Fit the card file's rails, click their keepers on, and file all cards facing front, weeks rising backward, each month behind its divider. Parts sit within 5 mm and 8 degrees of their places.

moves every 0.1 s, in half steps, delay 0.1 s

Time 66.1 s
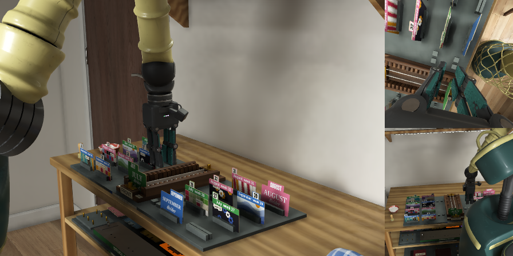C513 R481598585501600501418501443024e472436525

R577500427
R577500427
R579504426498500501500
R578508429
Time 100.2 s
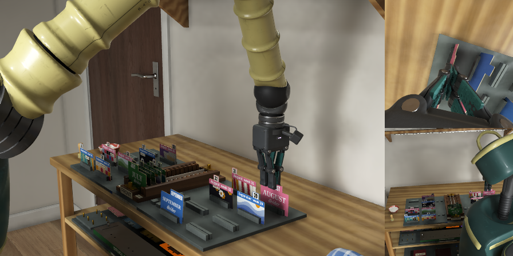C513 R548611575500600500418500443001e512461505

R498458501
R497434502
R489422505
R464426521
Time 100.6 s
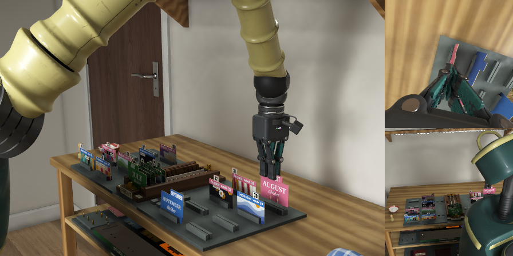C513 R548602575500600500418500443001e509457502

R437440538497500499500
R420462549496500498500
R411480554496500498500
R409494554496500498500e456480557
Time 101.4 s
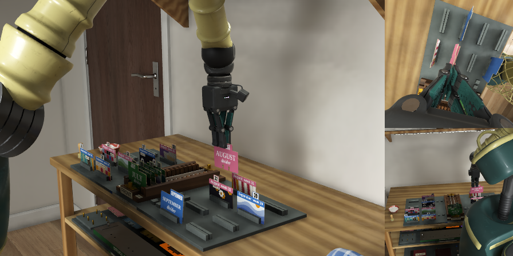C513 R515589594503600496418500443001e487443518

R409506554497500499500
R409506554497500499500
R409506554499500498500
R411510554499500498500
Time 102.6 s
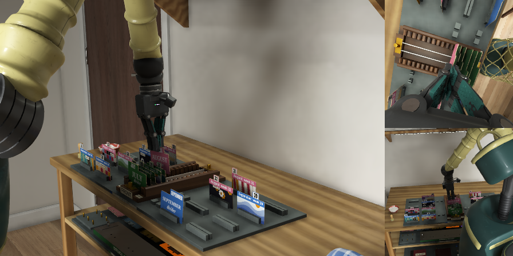C513 R472599620506599491418500443001e461446552

hold
hold
R500510500
R497518499
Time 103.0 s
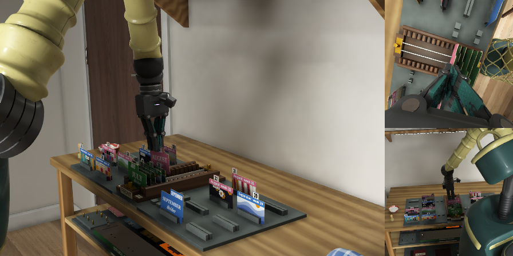C513 R472599620506599491418500443001e461446552

R495518503
R496514505
R498512501503498501500
R501512497507500503500
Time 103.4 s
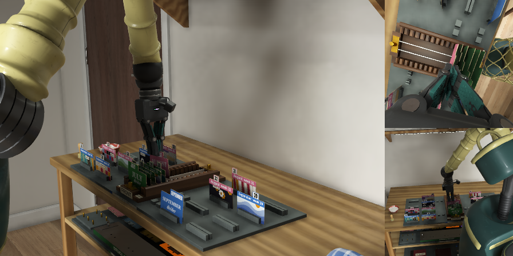C513 R472603621506599491418500443001e461448555

R503516493512500504500
R503518493515500505500
R501514494511500502500
R501510497506500501500
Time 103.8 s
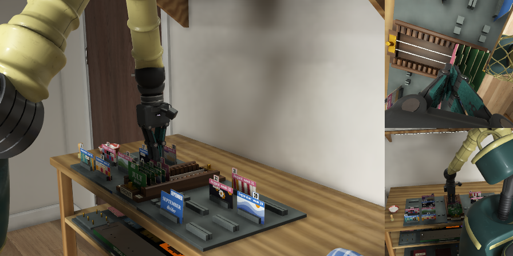C513 R472606619503600500418502443001e465448553

R499506498
hold
hold
R500498500500500500514
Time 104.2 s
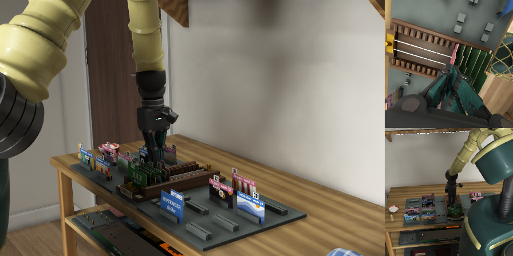C513 R472607619503600501418503443001e465448553

R500498500500500500507
hold
hold
R499496498
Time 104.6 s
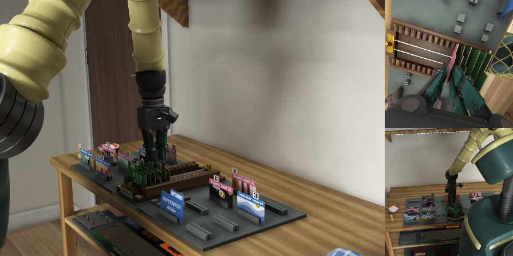C513 R472607619503600501418503443013e465448553

R500478500
R506458498
R532442491501500502500
R564440485499500503511
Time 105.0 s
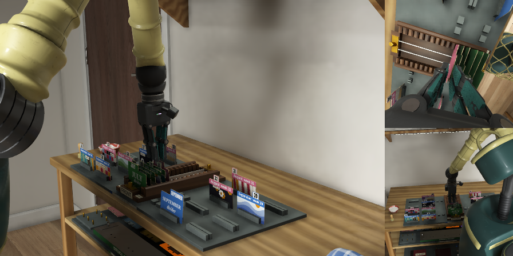C513 R473602619503600501418503443013e465446549

R590462481
R603488479
R607504479498500501500
R608512476
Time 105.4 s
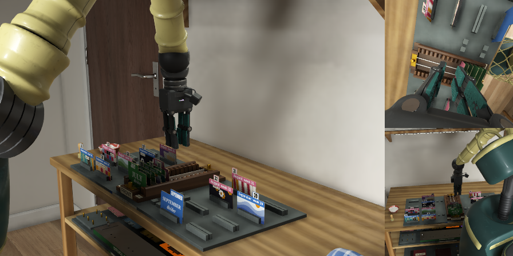C513 R491594615501600501418502443024e477445536

R605518475498500501500
R603520479
R592528481500500500500
R573536484
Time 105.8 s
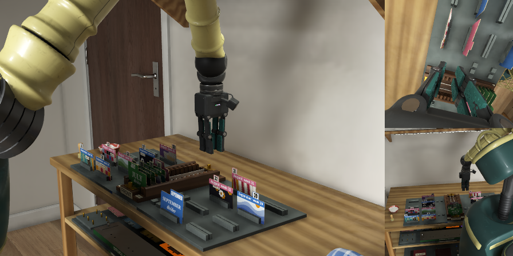C513 R518598609500600500418500443024e495454529

R541530490
R513520499
R499508503
hold
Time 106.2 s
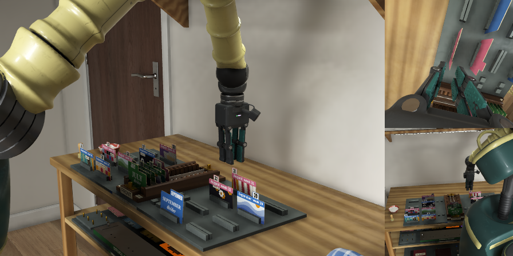C513 R526604607500600500418500443024e499458529

hold
hold
R497508499
R497518499
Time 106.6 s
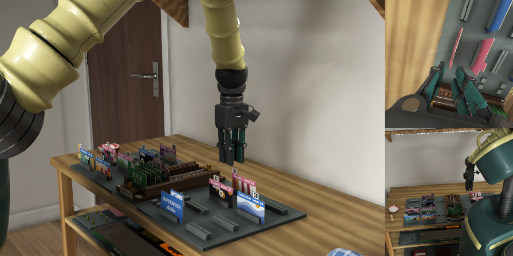C513 R526604608500600500418500443024e499458530

R500524500
R501524502
R498518501
R498512501
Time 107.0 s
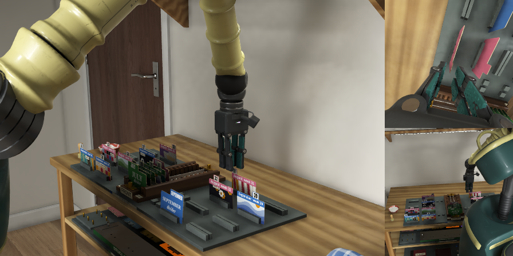C513 R525609608500600500418500443024e500461532

R498506501
hold
hold
R499498498500500500476
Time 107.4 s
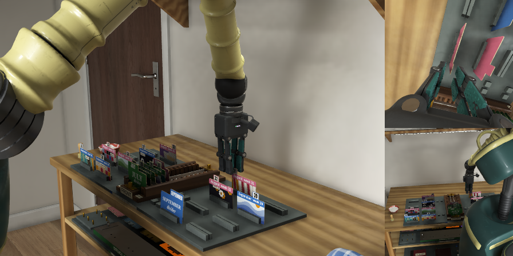C513 R525611608500600500418500443024e500461533

hold
R500500500
hold
hold
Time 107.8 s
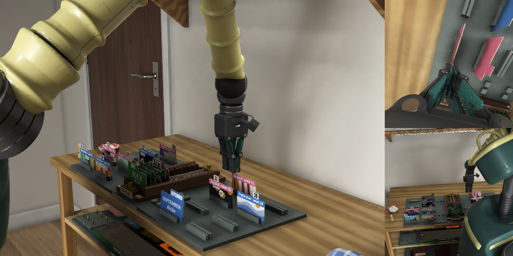C513 R525610608500600500418500443000e500461533

hold
R498490501
R498470501
R496450500
R491436501e488470470
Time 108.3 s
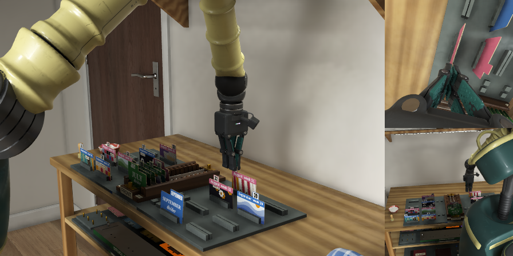C513 R525608608500600500418500443000e499460532

R471438511e480470477
R437456524501500502500e468472499
R410476534502500503500
R400486540505500504500
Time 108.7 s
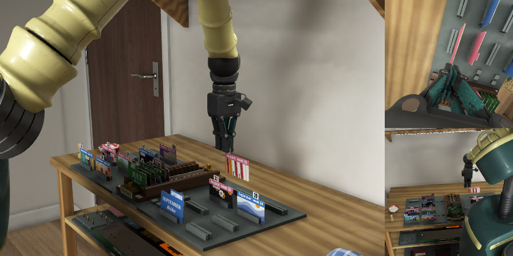C513 R516595611500600501418500443000e492451529

R398494537505500504500
R402496536505500504500
R401498537506500506500
R399500539506500506500
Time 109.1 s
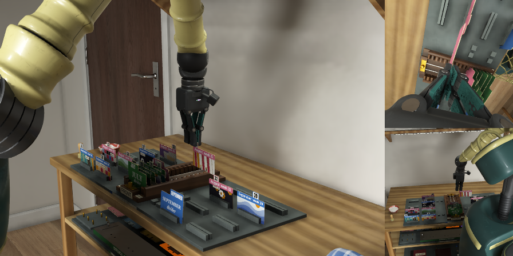C513 R493593620497600505418500443000e482448536

R404504535505500504500
R416508532504500502500
R439512523
R469514510
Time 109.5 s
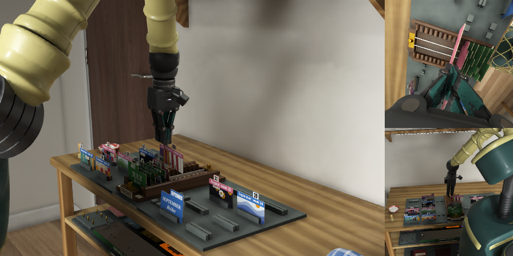C513 R475594626495600507418501443000e475446542

R492512503
R500506500501500502500
hold
hold
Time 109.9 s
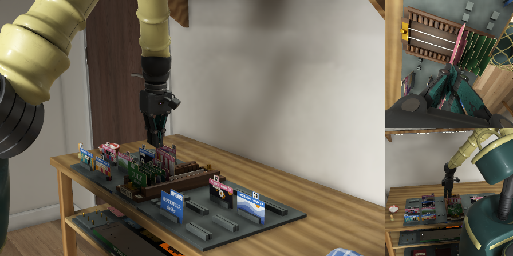C513 R471597628495600508418500443000e474447545

hold
hold
R500508500
R500518500
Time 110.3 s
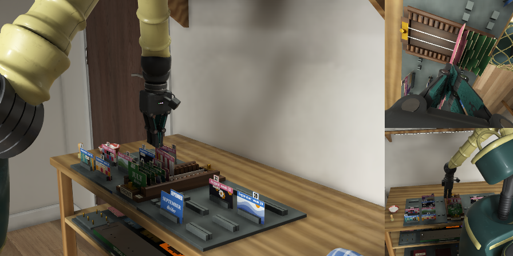C513 R471597628495600508418500443000e474447545

R502518499
R502514496
R501514497498500497500
R498516501494500494500
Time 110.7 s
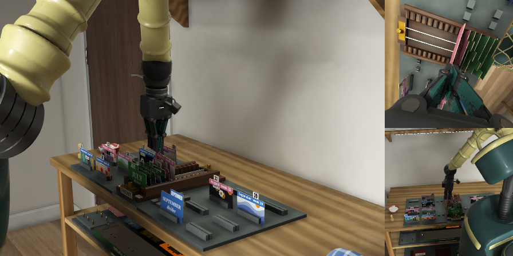C513 R472600627494600508418500443000e474449547

R495524508491500494500
R495530508488500493500
R496522505491500494500
R496512505495500496500
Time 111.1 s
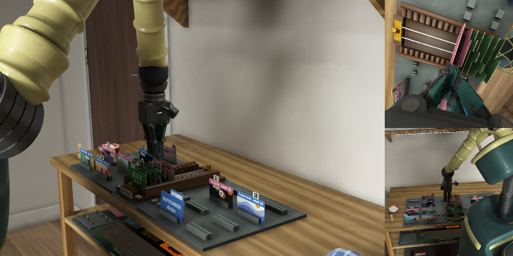C513 R471606629499600501418500443000e467452556

R498506501
hold
hold
hold
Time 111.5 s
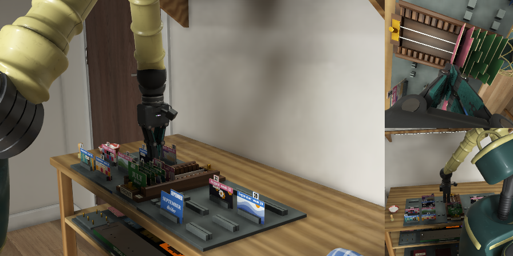C513 R471607629500600500418500443000e467453557

R498500501500500500514
R498500501500500500507
hold
hold
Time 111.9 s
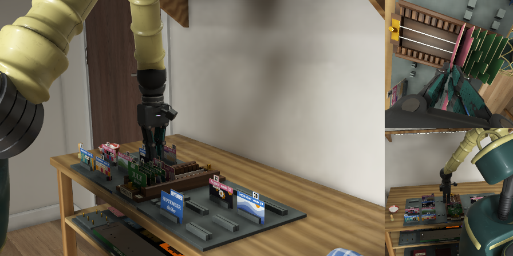C513 R471607629500600500418500443013e467453557

R500496500
R500478500
R502458496
R518438479
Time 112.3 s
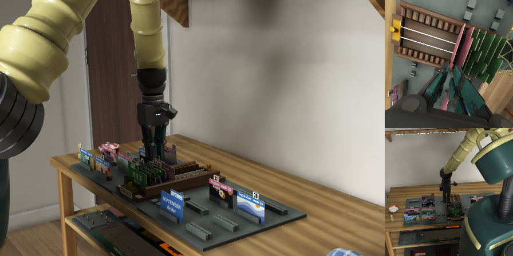C513 R471605629500600500418500443013e467452556

R537430462500500500511
R559450443
R573480432
R578504429
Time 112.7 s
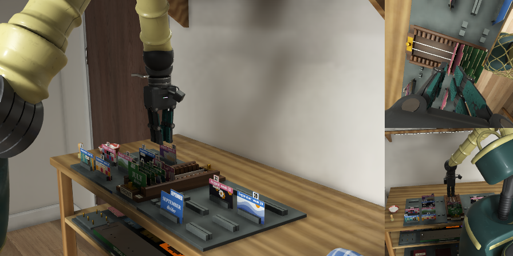C513 R478592621501600500418501443023e470444542

R578514429
R575520428
R575522428
R575524428
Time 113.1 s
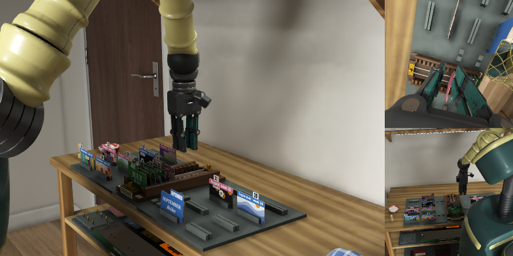C513 R498595603500600500418500443024e484444527

R575526431
R567526438
R556526447
R533522467
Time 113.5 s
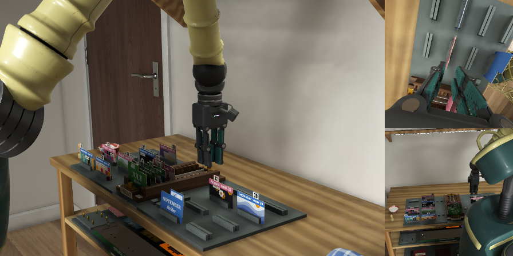C513 R514601589500600500418500443024e493448518

R513514487
R502506499
hold
hold
